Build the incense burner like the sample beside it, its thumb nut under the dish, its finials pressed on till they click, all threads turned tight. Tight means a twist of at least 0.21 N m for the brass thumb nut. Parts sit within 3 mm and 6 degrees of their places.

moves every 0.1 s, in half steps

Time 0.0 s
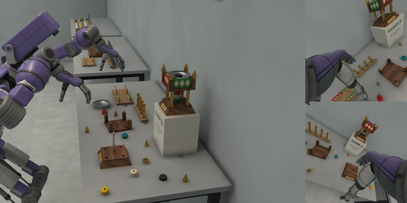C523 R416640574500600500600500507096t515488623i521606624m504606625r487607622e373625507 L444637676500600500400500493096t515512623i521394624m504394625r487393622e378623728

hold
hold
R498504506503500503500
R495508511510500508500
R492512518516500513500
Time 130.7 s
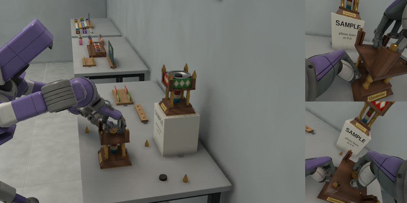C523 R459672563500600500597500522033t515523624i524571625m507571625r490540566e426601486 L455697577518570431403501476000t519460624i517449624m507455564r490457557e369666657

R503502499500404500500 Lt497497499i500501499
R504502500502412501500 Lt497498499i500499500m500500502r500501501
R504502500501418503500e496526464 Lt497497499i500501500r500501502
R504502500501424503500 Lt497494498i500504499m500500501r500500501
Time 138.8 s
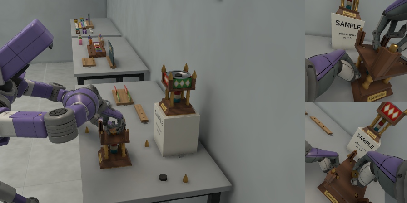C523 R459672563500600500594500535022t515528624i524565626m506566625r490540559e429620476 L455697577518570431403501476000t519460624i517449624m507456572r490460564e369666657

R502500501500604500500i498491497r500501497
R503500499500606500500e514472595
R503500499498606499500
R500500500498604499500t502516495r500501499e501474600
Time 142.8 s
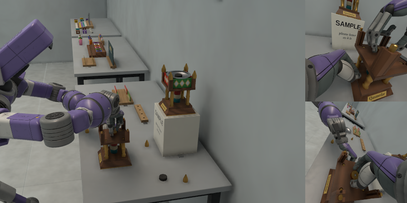C523 R459672563500600500509500600033t515523624i524571625m506570626r490540566e428624472 L455697577518570431403501476000t519460624i517449624m507456572r490460564e369666657

R502500501502454501500
hold
hold
R502502501498500499500
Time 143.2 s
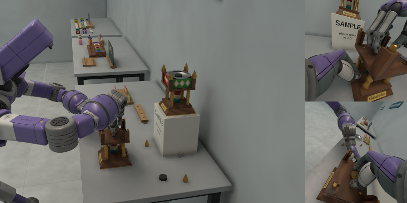C523 R459672563500600501488499599033t515523624i524571625m506570626r490540566e429627475 L455697577518570431403501476000t519460624i517449624m507456572r490460564e369666657

R502502501
Rt500504500i500496500m500495500
R501502498t500505500i500495500m500494500
Ri500495500m500494500
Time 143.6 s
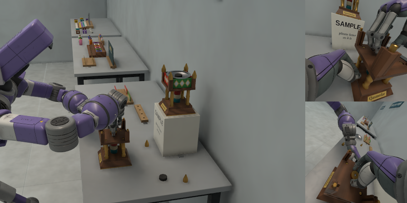C523 R459672563500600500488500599027t515525624i524567625m506567626r490540566e429627475 L455697577518570431403501476000t519460624i517449624m507456572r490460564e369666657

Rt500499500i500495500m500494500
R503500499500512500500i500495500m500499499
R503502499500544500500t500502500i500499500m500498499
R501502498500574500500t501509499i499497499m500495498r500500499
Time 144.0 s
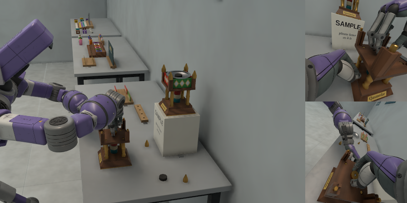C523 R459672563500600500503500600025t515525624i524564626m506565626r490540566e428626473 L455697577518570431403501476000t519460624i517449624m507456572r490460564e369666657

R501500498500584500500t501516496i498494497m500492497r500500497
R503500499500584500500t502517495i498491497m500490496
R501502498500586500500r500500497e500482506
R500500500500592500500m499490496r500500497
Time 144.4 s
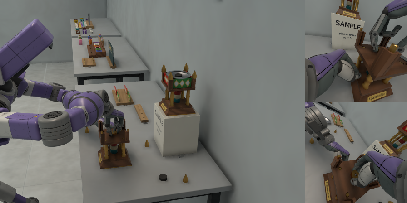C523 R459673563500600500562500579021t515528624i524565625m507565626r490540562e426620470 L455697577518570431403501476000t519460624i517449624m507456572r490460564e369666657

R502500501500600500500t501514496i498490497
R502500501500602500500r500500497
R502500501500606500500
R502500501500606500500r500501497e518480592
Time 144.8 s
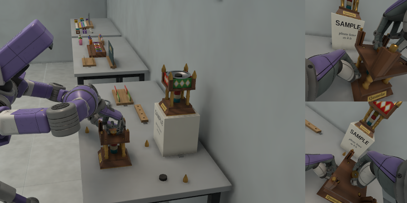C523 R459673563500600500599500514021t515528624i524564625m506564625r490540559e430617483 L455697577518570431403501476000t519460624i517449624m507456572r490460564e369666657

R500500500500608500500e512478600
R500500500498606499500e504476599
R500500500497604501500t501515496r500501499e491460598
R500500500499604502500e485460593
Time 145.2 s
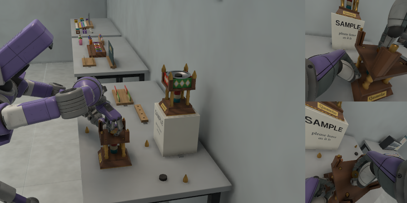C523 R459673563500600500579500439021t515527624i524564625m506564625r490542557e431611505 L455697577518570431403501476000t519461624i517449624m507456572r490460564e369666657

R500500500500604500500e483476586
R500500500498604499500e482488579
R500500500498602499500e481496570
R500500500500602500500e489512558
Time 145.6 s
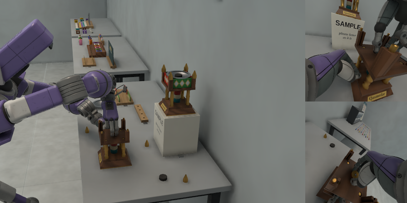C523 R459673563500600500511500401021t515527624i524564625m506564625r490542556e428607523 L455697577518570431403501476000t519461624i517449624m507456572r490460564e369666657

R500498500502590501500
R500498500500552500500t500516496i499492498r500501499
R500500500500516500500
Rt499514496i499493498m500492497
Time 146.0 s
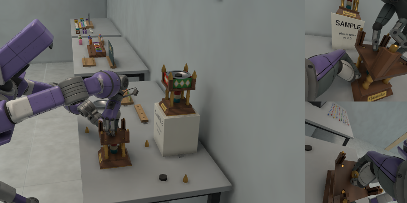C523 R459673563500600500470500405021t515527624i524564625m506564625r490543556e427611527 L455697577517570431403501476000t519461624i517449624m507456572r490460564e369666657

Rt500516496i498492498
Rt500511497i499495498m500494498
Rt500502500i500499500m500499500
Rt500499500i500501500m500501500
R501500503t500499500i500501500m500501500
R501500503500486500500t500498500i500502500m500502500
R501502503500446500500t500498500i500502500m500502500e497474488
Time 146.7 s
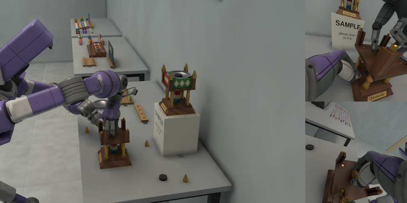C523 R459673563500600500478500403027t515525625i525567626m506566626r490543555e427611527 L455697577518570431403501476000t519461624i517449624m507456572r490460564e369666657

R502502501500412500500t500497500i500505500m500505500r500499503
R503500499500396500500t500498500i499504500m500505499r500499505e495452455
R503500499500396500500t500499500r500499505
R500500500500396500500m501501500r500499505
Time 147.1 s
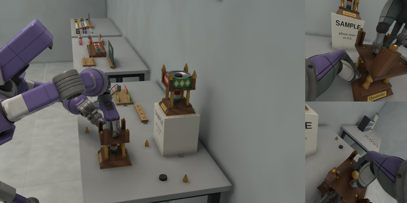C523 R459673563500600500552500415033t515522624i524571626m506571625r490542560e427602518 L455697577518570431403501476000t519460624i517449624m507456572r490460564e369666657

R502500501500396500500r500499505e509492421
R502500501500396500500r500499504
R500502500499398502500r500499503
R500500500499398502500e496500405
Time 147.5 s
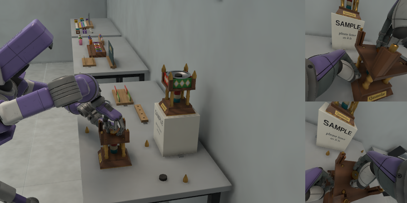C523 R459673563500600499598500478034t515522624i524571626m507571625r490540566e428601500 L455697577518570431403501476000t519460624i517449624m507456572r490460564e369666657

R500502500502398501500
R503502499502398501500e489518402
R503502499500400500500
R503500499500408500500
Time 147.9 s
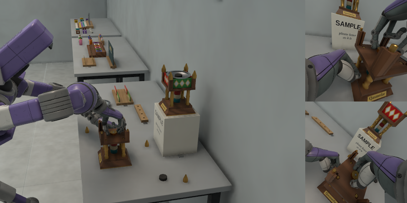C523 R459673563501600499589500545034t515522624i524571626m507571625r490540566e426604480 L455697577518570431403501476000t519460624i517449624m507456572r490460564e369666657

R503502499501416503500e490522450
R504502500501422503500
R504500500502424501500
R504502502502424501500e513562486
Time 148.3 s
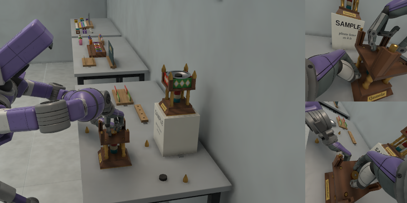C523 R459672563500600500541500591034t515522624i524571626m507571625r490540566e425610472 L455697577518570431403501476000t519460624i517449624m507456572r490460564e369666657

R504502502500418500500e522594499
R503502499498412499500e524590521 Le501502498
R501502498500432500500
R500500500502470501500
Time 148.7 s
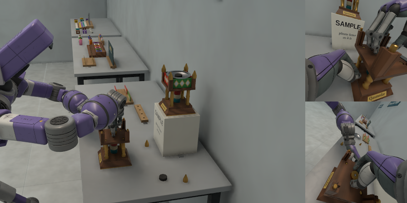C523 R459672563500600500492500600034t515522624i524571626m507571625r490540566e429626474 L455697577518570431403501476000t519461624i517449624m507456572r490460564e369665657

R502502501500492500500
R502502501
Rt500501500i500498500m500499500
Rt500506500i500494500m500495500
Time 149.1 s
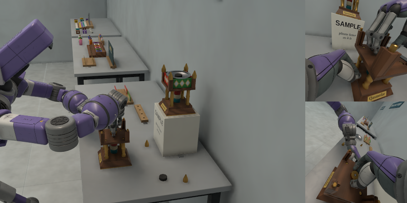C523 R459673563500600500488500599033t515522624i524571626m507571625r490540566e429627475 L455697577518570431403501476000t519461624i517449624m507456572r490460564e369665657

R501502498500502500500i500494500m500495500
Rt500502500i500494500m500494500
Rt500499500i500494500m500494500
R502500501500516500500t501503499i500498499m500499499
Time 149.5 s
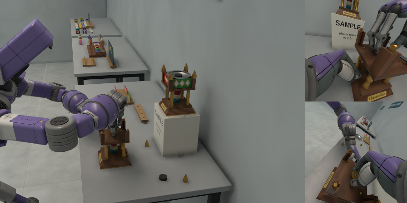C523 R459673563500600500490500600025t514524625i524564626m507565626r490540566e429627475 L455697577518570431403501476000t519461624i517449624m507456572r490460564e369665657

R503502499498542499500t501513497i499495498m499496498r500500499
R501502498500560500500t502522494i499492497m499493496r500500497
R503500499500564500500t503524492i498488496m499489495
R503500499500564500500t503523493r500500497e490464492
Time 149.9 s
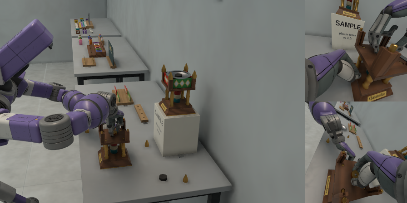C523 R459673563500600500533500594021t515528624i524564625m506565625r490540563e427622470 L455697577518570431403501476000t519460624i517449624m507456572r490460564e369665657

R502500501500564500500t503519495i498489497m500490497r500500497
R502500501500564500500t503521493m500490496
R503500499500564500500t503522493i498488496m500489496r500500497
R502500501500564500500
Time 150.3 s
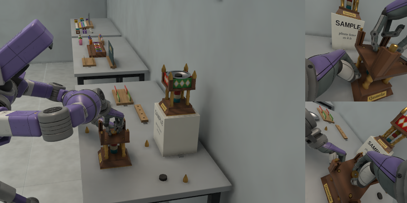C523 R459673563500600500573500568021t515528624i524564626m507565625r490540560e426616472 L455697577518570431403501476000t519460624i517449624m507456572r490460564e369666657

R502500501502566501500t502519494i498489496m499490496r500501497e508480532
R503500499500566500500t502515496i498491498m499492497
R503500499500566500500r500501498
R502500501500564500500r500501499e511482552
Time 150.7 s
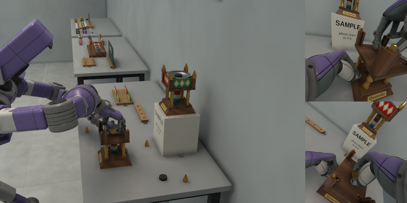C523 R459673563500600500597500526022t515528624i524564626m506565625r490541557e429613480 L455697577518570431403501476000t519460624i517449624m507456572r490460564e369665657

R502500501500564500500
R502500501499566502500i499491497r500501499
R501500498499566502500
R501500498500566500500e506494559
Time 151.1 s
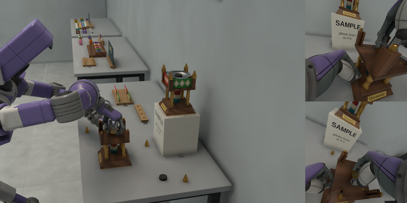C523 R459673563500600500597500477022t515527624i524564626m506565625r490543556e431611492 L455697577518570431403501476000t519461624i517449624m507456572r490460564e369665657

R500500500498564499500
R500500500498564499500
R500502500500564500500e497490559
R500500500500564500500e488470560
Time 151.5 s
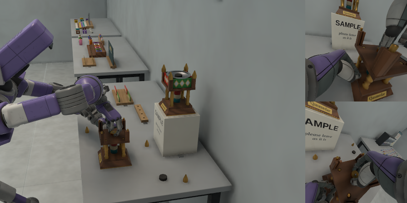C523 R459673563500600500575500434022t515527624i524564626m506565625r490543556e431610505 L455697577518570431403501476000t519461624i517449624m507456572r490460564e369665657

R500500500499564502500e487474557
R500500500499564502500t501517495i498491497
R500500500500562500500e496508542
R500500500500564500500t501520494i498490497m500491497e490498544
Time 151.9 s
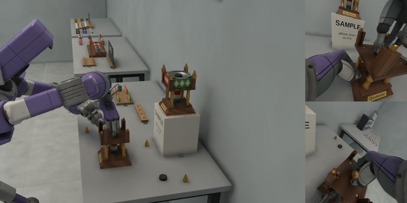C523 R459673563500600500536500407022t515527624i524564625m506565625r490543556e429608516 L455697577518570431403501476000t519461624i517449624m507456572r490460564e369665657

R500500500500564500500t502522493i498489496m500490496
R500500500500564500500t502523493i498488496e489500541
R500500500500562500500
R500500500500554500500e495510526
